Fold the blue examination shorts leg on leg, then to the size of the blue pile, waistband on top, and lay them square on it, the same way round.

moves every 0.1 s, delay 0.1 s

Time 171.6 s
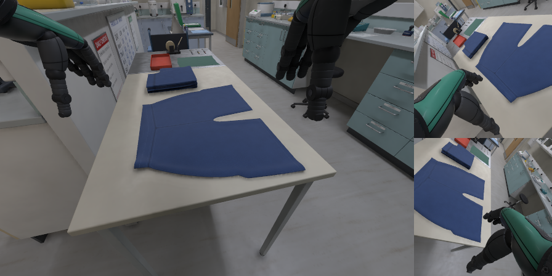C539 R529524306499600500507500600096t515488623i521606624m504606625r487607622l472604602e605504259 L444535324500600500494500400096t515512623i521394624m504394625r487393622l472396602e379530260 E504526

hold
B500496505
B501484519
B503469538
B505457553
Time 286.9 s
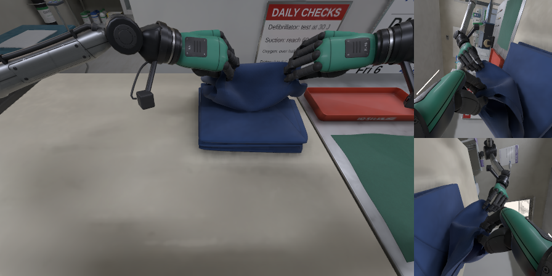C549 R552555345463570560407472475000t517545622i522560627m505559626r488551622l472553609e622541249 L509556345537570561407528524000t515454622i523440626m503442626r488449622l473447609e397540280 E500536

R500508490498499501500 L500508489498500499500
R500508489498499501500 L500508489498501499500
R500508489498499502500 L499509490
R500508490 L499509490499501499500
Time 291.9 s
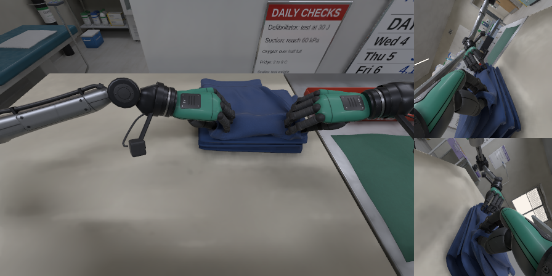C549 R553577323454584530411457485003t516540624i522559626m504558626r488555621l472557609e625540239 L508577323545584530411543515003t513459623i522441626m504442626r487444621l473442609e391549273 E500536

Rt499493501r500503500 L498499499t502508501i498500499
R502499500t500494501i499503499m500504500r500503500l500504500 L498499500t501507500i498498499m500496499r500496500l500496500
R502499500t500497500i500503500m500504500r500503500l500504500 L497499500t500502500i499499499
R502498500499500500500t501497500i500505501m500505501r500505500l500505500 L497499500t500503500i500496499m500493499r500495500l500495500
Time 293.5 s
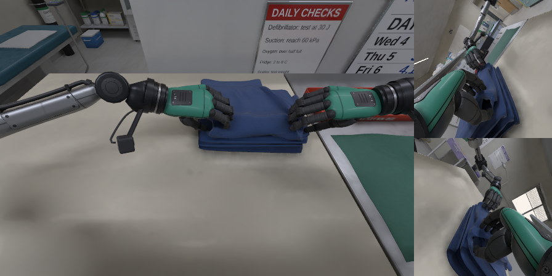C549 R558575323454584529411457485042t514519624i521576625m504576625r488576622l472578609e626539237 L504575322545584529411543514045t514483624i521423625m504423625r487422622l472420609e389549270 E500536

R504498500t501498500i500501500m500501500r500501500l500501500 L496498500499500500500t501502500i500498500m500498500r500498500l500498500
R504498500t501493500i500506500m500506500r500506500l500506500 L497498500t500507500i500493500m500493500r500493500l500494500
R504498500t500498500i500501500m500501500r500501500l500501500 L497498500t500502500i500498500m500499500r500499500l500499500
R504498500t500493500i500507500m500507500r500507500l500507500 L496498499t500507500i500494500m500494500r500494500l501497500e497496498
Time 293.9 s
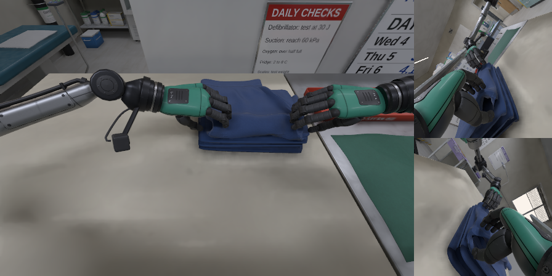C549 R559575323454584528411456485052t515514624i521580625m504581625r488581622l472584610e626539237 L502575323545585528411543514055t515488624i521418625m504418625r487417622l472415610e388548270 E500536

R504498500499501499500t500498500i500501500m500501500r500501500l500501500 L495498499t500502500i500498500m500498500r500498500l500499500
R505498500t500493500i500507500m500507500r500507500l500506499 L495497500499500500500t500506500i500494500m500494500r500494500l501496500
R506497500t500498500i500501500m500501500r500501500l500501499 L494497500t500502500i500498500m500498500r500498500l500497500
R507497500499500500500t500493500i500507500m500507500r500507500l500507498 L493498500t500506500i500495500m500494500r500494500l500495499
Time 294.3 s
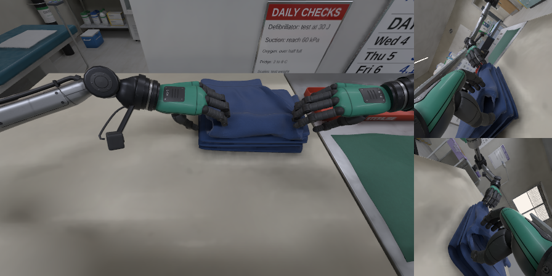C549 R561574323455585527411457486062t515508624i521586625m504586625r488586622l473587610e626539237 L500573322545585527411543513064t515493624i521413625m504413625r487413622l473412609e387547269 E500536

R508497500499500499500t500498500i500502500m500502500r500502500l500502499 L492498500499500501500t500503500i500498500m500498500r500498500
R509497500499500499500t500494500i500506500m500506500r500506500l500504499 L491497500t500505500i500495500m500495500r500495500l500495498
R509497500499500498500t500498500i500502500m500502500r500502500 L490496500498499502500i500497500m500498500r500498500l500497499
R508496500498500498500t500495500i500505500m500505500r500505500l500504498 L491496499t500504500i500496500m500496500r500496500l500496499
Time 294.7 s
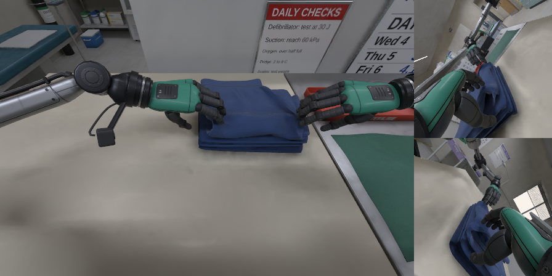C549 R565573323456586526410458487072t515504624i521590625m504590626r488591622l472592608e626538237 L497573322544586527410542513073t515497625i521409626m504409625r487409622l473407608e386547267 E500536

R508495500498501498500t500497500i500502500m500502500r500502500l500502499 L492495500499500502500
R508494500498501498500t500496500i500504500m500504500r500504500l500503499 L493493500498500502500t500503500i500497500m500496500r500496500l500498499
R507492501498501497500 L493491500498499502500t500503500i500497500m500497500l500497499
R506489501498500497500t500497500i500503500m500503500r500503500l499505498 L494488500498499503500i500497500m500497500r500497500
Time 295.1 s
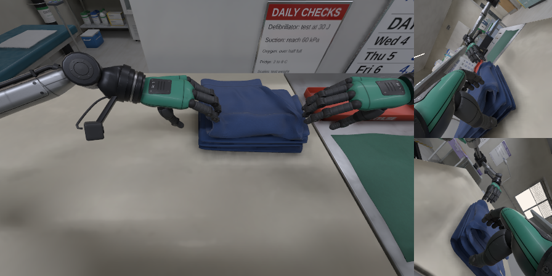C549 R568571323459588524409460489080t515499624i521594625m504594626r487595622l473594608e626538236 L493570322541588525409540511081t515501625i521406626m504405625r487405622l473406607e384545266 E500536

R505486501498500496500t500497500i500503500m500503500r500503500 L494486501498499504500t500503500i500497500m500497500r500497500l499496498
R506483501498501495500l500503499 L495483501497499505500m500498500r500498500
R506481501497502494500t500498500i500502500m500502500r500502500l500502499 L495481501497499505500m500498500r500498500
R505479501497501494500e499495506 L495478501497499506500i500499500e503484506
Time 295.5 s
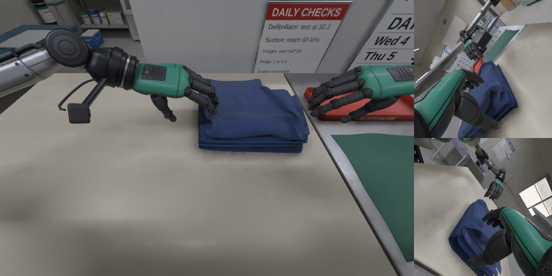C549 R571565323464591522407466491087t515496624i521598625m504597626r487598622l472598606e626537238 L491564323536591522407535508088t515505624i521402626m504402625r487402622l472402605e384542266 E500536

R504477501497501494500t500499500i500501500m500502500r500502500l500502499 L495477502497499506500t500501500
R504475502497502493500r500501500 L496475502496498507500m500499500
R504477502496502493500 L497476501496498506500
R503484501 L498484501498499504500
